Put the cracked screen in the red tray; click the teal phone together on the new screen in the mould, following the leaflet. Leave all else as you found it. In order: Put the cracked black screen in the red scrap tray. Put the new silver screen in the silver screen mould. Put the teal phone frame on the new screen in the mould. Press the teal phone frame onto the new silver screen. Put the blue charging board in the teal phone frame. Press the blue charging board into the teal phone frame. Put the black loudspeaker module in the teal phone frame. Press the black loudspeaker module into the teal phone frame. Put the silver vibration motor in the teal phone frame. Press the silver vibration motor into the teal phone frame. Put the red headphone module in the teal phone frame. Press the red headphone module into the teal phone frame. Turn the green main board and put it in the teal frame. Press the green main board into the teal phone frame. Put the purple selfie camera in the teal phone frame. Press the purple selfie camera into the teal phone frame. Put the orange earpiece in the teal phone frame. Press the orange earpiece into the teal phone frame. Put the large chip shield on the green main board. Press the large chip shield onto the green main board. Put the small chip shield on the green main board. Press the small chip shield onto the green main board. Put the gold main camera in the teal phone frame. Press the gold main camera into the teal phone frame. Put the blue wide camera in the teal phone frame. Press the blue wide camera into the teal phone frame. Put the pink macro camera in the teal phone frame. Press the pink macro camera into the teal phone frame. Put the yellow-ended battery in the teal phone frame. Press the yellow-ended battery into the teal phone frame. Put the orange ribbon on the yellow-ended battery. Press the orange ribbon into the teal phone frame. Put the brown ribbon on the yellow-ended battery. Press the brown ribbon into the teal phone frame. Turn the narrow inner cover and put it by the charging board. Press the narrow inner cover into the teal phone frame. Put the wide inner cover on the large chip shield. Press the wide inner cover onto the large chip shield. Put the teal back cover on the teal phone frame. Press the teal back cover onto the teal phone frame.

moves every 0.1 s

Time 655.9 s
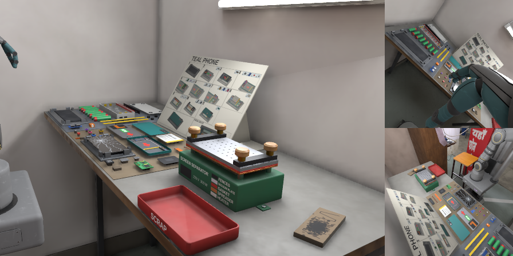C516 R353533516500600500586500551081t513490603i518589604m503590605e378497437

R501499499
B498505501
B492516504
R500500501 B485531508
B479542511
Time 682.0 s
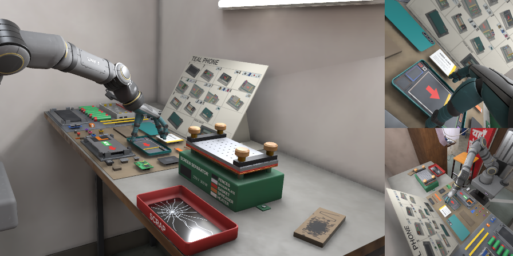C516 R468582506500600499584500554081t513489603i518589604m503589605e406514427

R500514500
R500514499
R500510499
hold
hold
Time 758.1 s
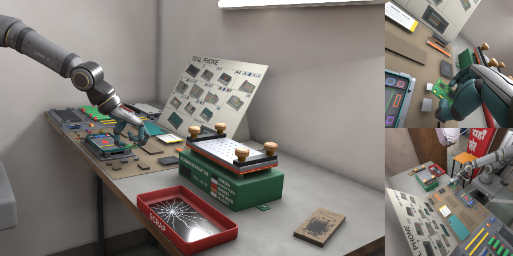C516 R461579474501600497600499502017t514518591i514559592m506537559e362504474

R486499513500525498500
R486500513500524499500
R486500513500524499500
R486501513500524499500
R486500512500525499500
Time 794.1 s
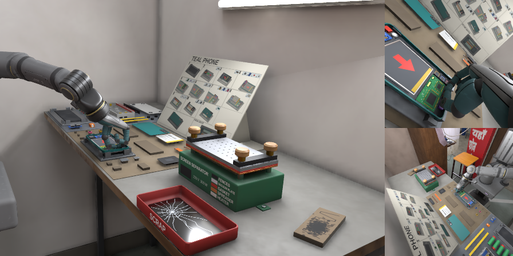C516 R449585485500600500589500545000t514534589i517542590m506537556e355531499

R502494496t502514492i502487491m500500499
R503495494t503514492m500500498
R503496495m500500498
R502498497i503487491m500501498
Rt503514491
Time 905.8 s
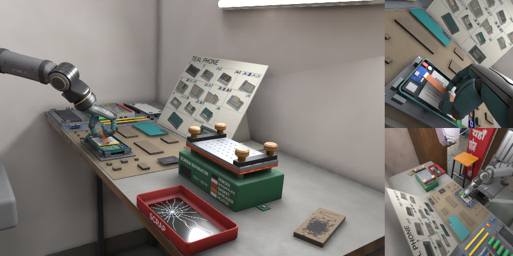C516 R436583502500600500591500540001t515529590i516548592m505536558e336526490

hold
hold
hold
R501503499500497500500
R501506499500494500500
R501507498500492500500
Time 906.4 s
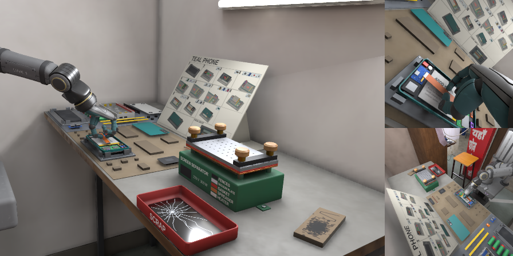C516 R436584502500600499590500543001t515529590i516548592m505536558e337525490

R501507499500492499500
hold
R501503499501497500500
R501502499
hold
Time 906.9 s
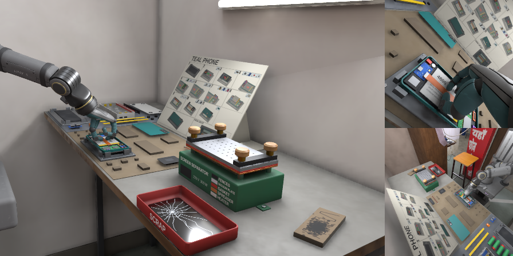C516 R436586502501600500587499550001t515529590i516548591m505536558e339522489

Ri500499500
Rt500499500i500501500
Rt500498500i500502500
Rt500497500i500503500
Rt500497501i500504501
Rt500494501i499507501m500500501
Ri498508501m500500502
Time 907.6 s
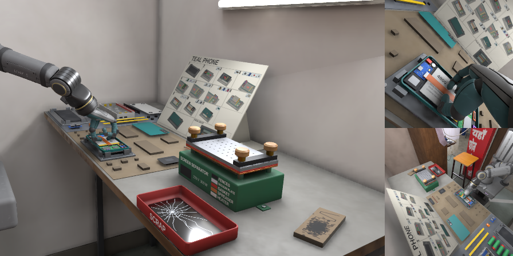C516 R436586502500600500587500550007t515525590i516552591m505536559e339522489

Rt499494501i498508501m500500503
hold
R501500500t500499501i499503501m500500502
R501496500t500501500i500499500
R501492500500500499500t500502500i500498500m500500499
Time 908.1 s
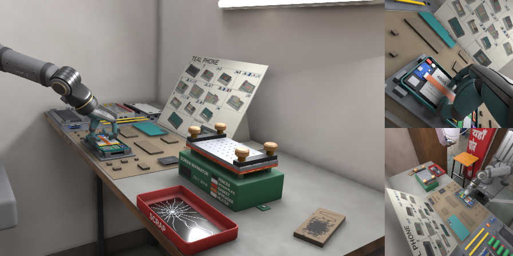C516 R436585502500600500587500550012t514522590i514556591m505536562e339522489

R504491502502498496500m500500498
R506493503504497492500m500500497
R508496504506496490500i500500501m500500502e498497497
R508498504506496490500t500501500i500499500m500500501
R506499502504497493500i500500501m500500502
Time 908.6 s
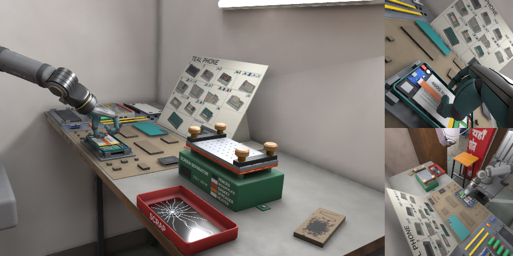C516 R439583504511599507583487554009t514524590i515555591m505536561e338521488

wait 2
Rt500499500
hold
R501500498
R505500492
R509500486501500500500
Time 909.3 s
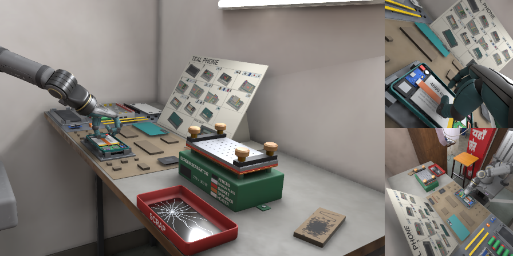C516 R440583504513599508583485554010t514523590i515555592m505536562e338520488

R512501481
R512503481
R508505487
R504507493
R501506497
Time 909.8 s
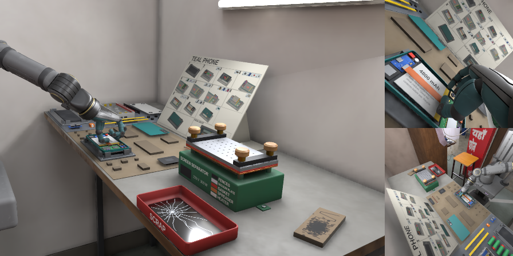C516 R444584498513599509583484554010t514523590i515555592m505536562e344518488

hold
R499501499
Rt500500501
R499497500
R499493502
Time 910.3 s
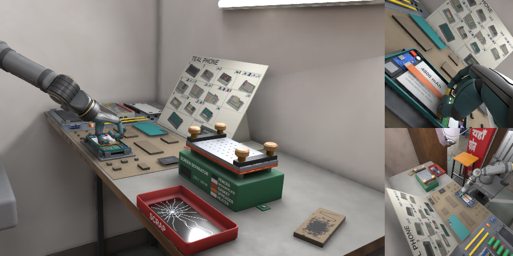C516 R443585497513599509583484554009t514524590i515555592m505536562e344518488

R495493510
R492495518
R490498520
R492499517
R495499510
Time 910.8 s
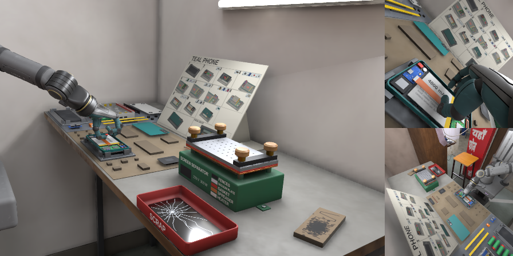C516 R440583503513599509583484554009t514524590i515555592m505536562e339520487

hold
R500500501
hold
hold
R501504499500501500500
R501507499
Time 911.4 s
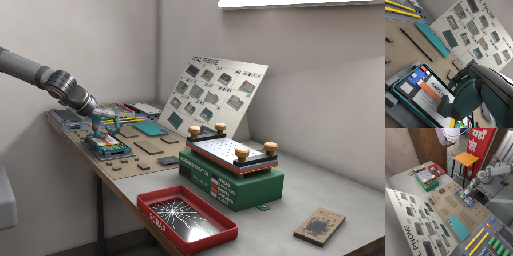C516 R439583504513599509583484554009t514524590i515555592m505536562e338520487

R501510499
R501509499
R500507499
R500507499t500499501
Rt500498502
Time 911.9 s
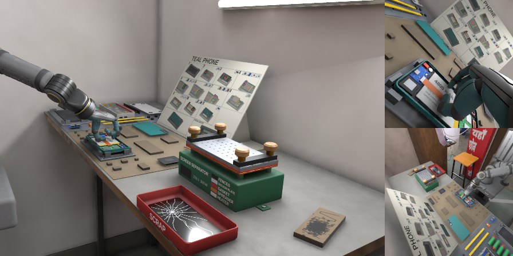C516 R439585504513599509583484553007t514526588i515555592m505536562e338521488

R501507500
Rt500496503
hold
Rt500495504
R501506500t500494505
R501501500
R502496500t500494505
R502492500t500493505
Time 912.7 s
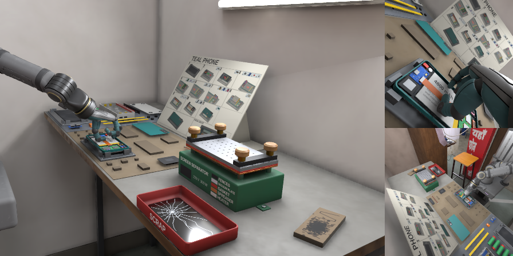C516 R439585504513599508583485553008t514525590i515555592m505536562e338521488

R502491500
R501492500t500495502
Rt500502499
Rt500504498
hold
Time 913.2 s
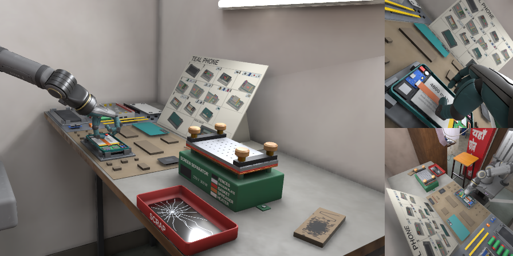C516 R439582504513599509583484553012t515521592i515555592m505536562e338520487

Rt500503498
R501499499t500502499i500497500
R505495498t500500499i500498499
R512491497500501500500t500501499i500498499m500500499
R529491495499502501500t500503500i500499500m500500501
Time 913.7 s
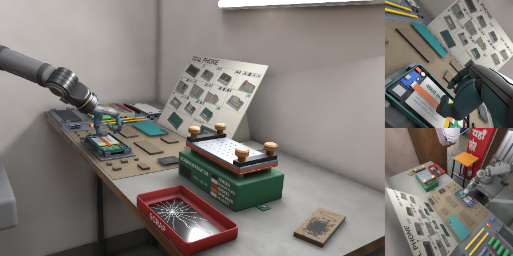C516 R441581504513599509583484553008t515524590i515553591m505536561e339520487

R545495494499503502500t500501500i500498500m500501500
R559498492499504502500t500501500i500499500m500500501
R565499491499504502500i500499499
R567499490499504502500t500501499i500498499m500500499e566508509
R568500490499504502500t500499500i500499500m500501500e566514507
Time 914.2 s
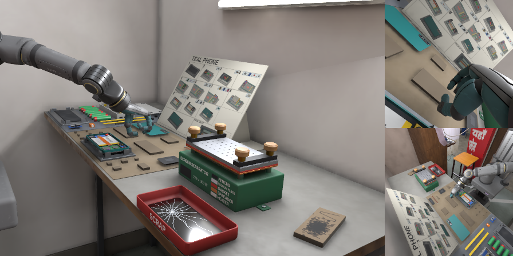C516 R466580502510599506587488549005t515526590i515551591m505536562e362518492

R568500490499504502500t500501500i500499500m500500499e565519503
R567500490499504502500t500501500i500499500m500500498e564522498
R567500491499504502500t500501500i500501500m500500501e562525493
R564501491499504502500e560527488
R555507492500503501500e551526486
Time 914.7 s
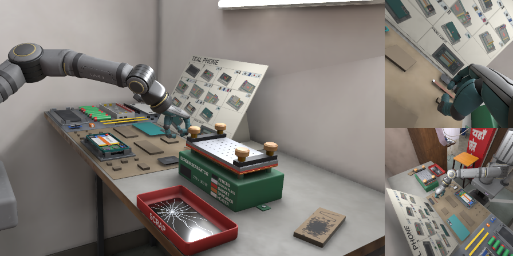C516 R494580499507600503590493544005t515526590i515552591m505537562e389528492

R543513494500503500500
R527518497
R515519499500501500500
R506513499
hold
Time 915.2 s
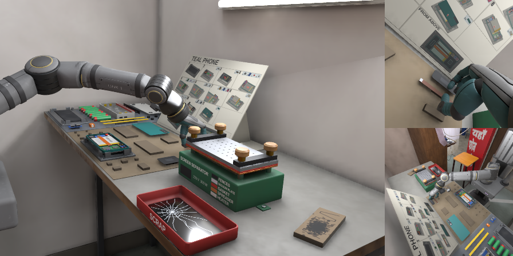C516 R504586498506600503591493542005t515526590i515552591m505537562e400535489

hold
hold
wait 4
R499500499
hold
hold
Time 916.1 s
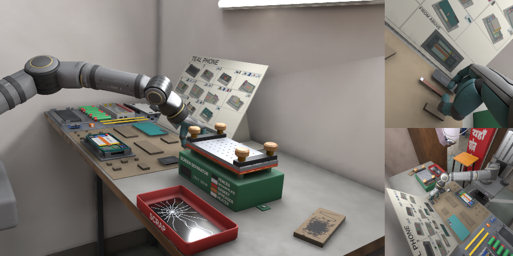C516 R503586498506600503591493542005t515526590i515552591m505537562e400535489

R500499500
hold
R500500500
R501503500
R501507500
R501509500
R501509500
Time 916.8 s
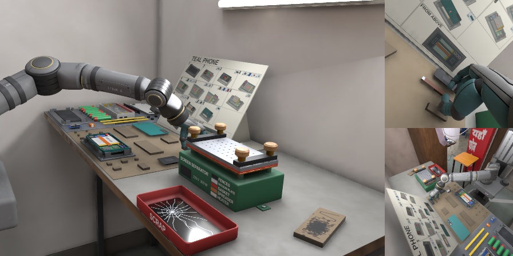C516 R504588498506600503591493542005t515526590i515552591m505537562e400536489

R500507500
hold
R500501500
Rt500502500i500498500
Rt500504500i500496500
hold
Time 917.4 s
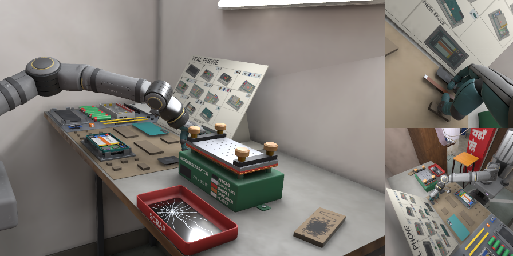C516 R504590498506600503591493542004t515527590i515551591m505537562e401536489

Rt500503500i501496500
Rt500503500i501496500
Ri501496500
Rt500503500i500496500
Rt500500499i500499500
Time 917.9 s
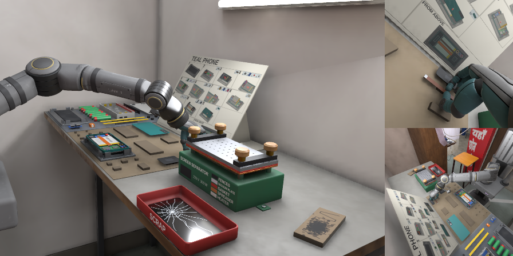C516 R504590498506600503591493542000t515531590i516546592m505537562e401536489

Ri500499499m500500498
Rm500500497
Rt500502500i500498499
Rm500500498
hold
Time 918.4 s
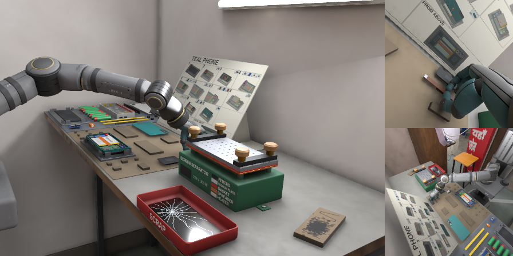C516 R504590498506600503591493542000t514531590i516546592m505537560e401536489

hold
R500492499
R499484500
R496477500
R490475501e489490503
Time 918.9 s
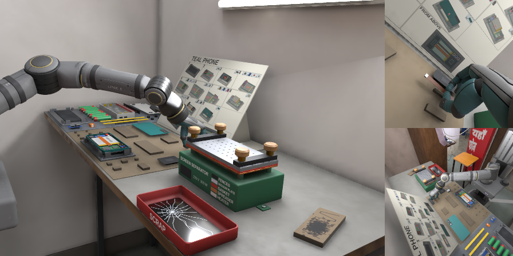C516 R503586498506600503590493542000t514532590i516545592m505537559e400535489

R477478503e477486509
R461484505500500501500e464482515
R447491508
R439496508499501502500
R436500508
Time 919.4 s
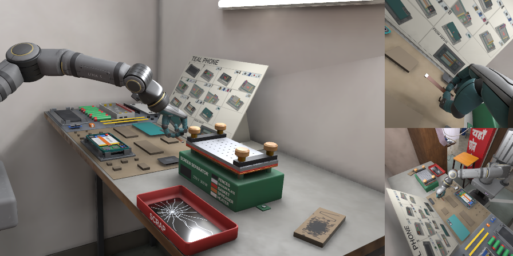C516 R487579500506600503591493542000t514532590i516545592m505537559e384527493

R434500508499501502500e438485508
R434501508499500502500e437489504
R434500509499500502500e436494501
R435500509499501502500e436497498
R436500508499501502500e436502495
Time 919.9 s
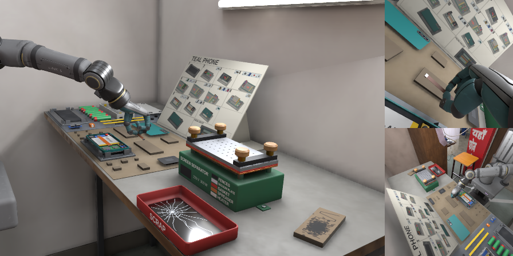C516 R459580503504600502591495541000t514532590i516545592m505537559e357522494

R442502508499501502500
R451504506
R467508504
R482512502
R493510501
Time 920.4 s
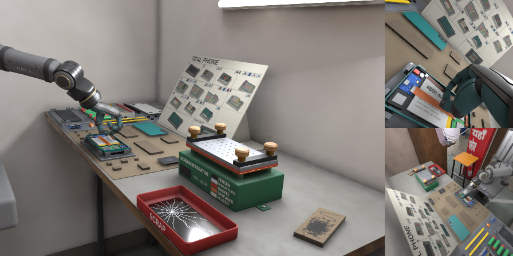C516 R440582504503600501591497540000t514532590i516545592m505537559e338524491

R498506500500500501500
hold
hold
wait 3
R502500500
hold
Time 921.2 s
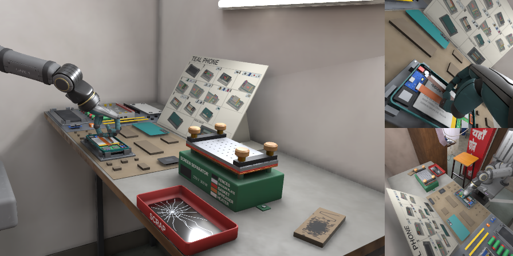C516 R439583504502600501592498540000t514532590i516545592m505537559e338524491

hold
hold
hold
R501502500500497501500
R501505500500495502500
R501507500499493502500
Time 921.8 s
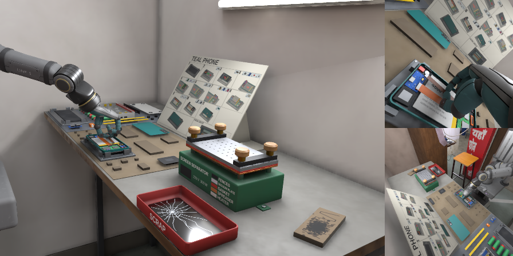C516 R439584505501600501590499543000t514532590i516545592m505537559e339523490

R501507500499494502500
R501504500500495501500
R501502500
hold
Rm500500499
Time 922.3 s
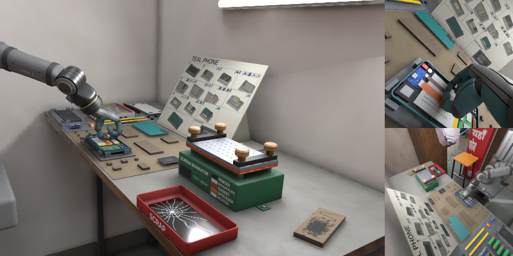C516 R439585505500600500588500548000t514532590i516545592m505537559e342521490

Rt500499500i500501500m500500501
Rt500495500i499506500m500500502
Rt500492501i499510500m500499503
Rt500492502i499510501m500500502
Rt500493501i499509501m500500502
Rt500494501i499506501
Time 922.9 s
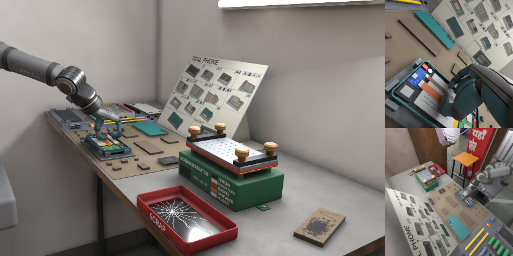C516 R439586505500600500588500548009t514524590i515555591m505536562e342521490

hold
hold
R501499499
R501496499
R501494499
R501493500t500501500i500500501
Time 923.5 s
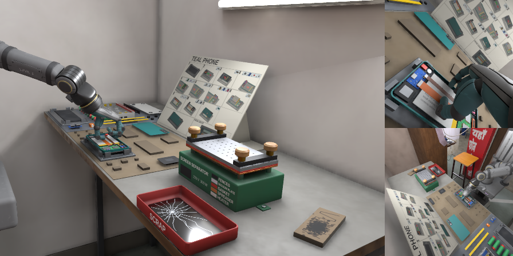C516 R439585505500600500588500548014t514521591i514558592m505536562e341521490

R504494502502498496500t500502500i500497500
R507496503504496492500
R509497503506495490500t500502500e499495495
R508498502506495490500
R506499501504496493500
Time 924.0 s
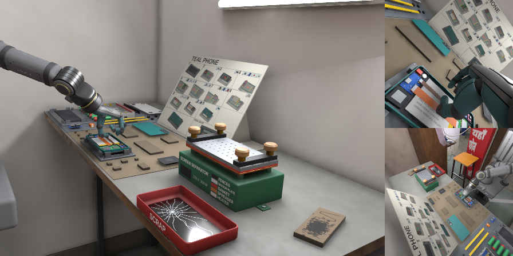C516 R441583506508600505585490552010t514523591i514556592m505536562e341520488

R503499501502498496500
R502500500
hold
hold
R505500492
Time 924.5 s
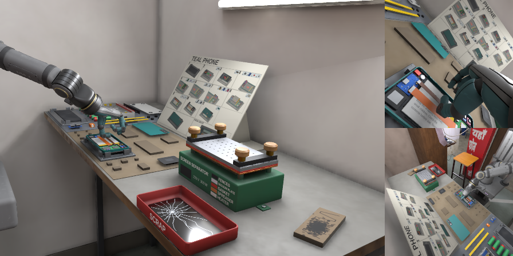C516 R443583506513599508583485553010t514523591i514556592m505536562e341519488

R509500485
R512501479
R512503480
R508506486
R504508493
